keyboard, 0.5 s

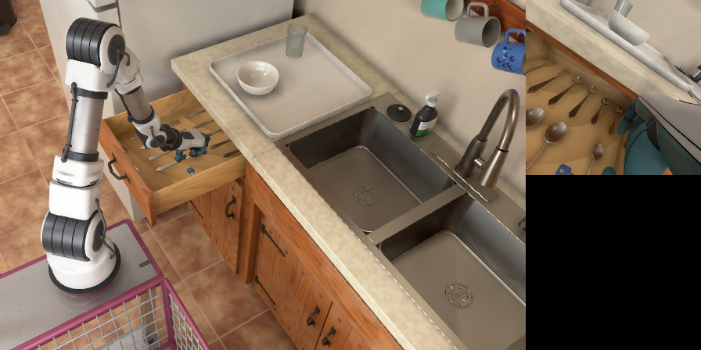R -124 1287 1156, 9 99 11, 82 -13 55, 30, tips 16 16 107, 16 78 107, 6 43 74, -10 40 66. Camera 2121, 6 76 64, 100 -7 0

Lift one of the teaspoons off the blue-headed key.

> d40 f50 w16 k8 j2
